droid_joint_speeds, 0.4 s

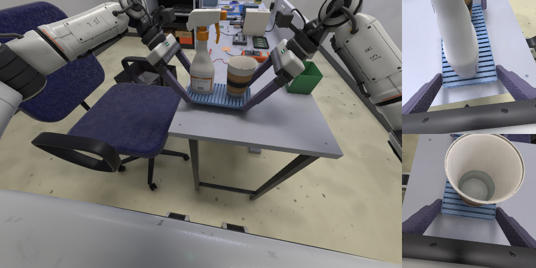R joints 76 26 -51 74 -91 95 -43, 559 -81 799, 1 50 -87, 100 -5 -1, 120. L joints 91 35 -82 67 -61 81 -61, 568 115 798, -4 -59 -81, -100 5 1, 120. Torso joints 132. Camera 144 12 1093, 59 10 -80, 16 -99 0

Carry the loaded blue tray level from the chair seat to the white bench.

[0.02, -0.03, -0.03, -0.43, -0.01, 0.01, -0.49, 0.20, -0.06, -0.22, -0.05, -0.16, -0.09, -0.16, 0.08, 0.20, 0.000]
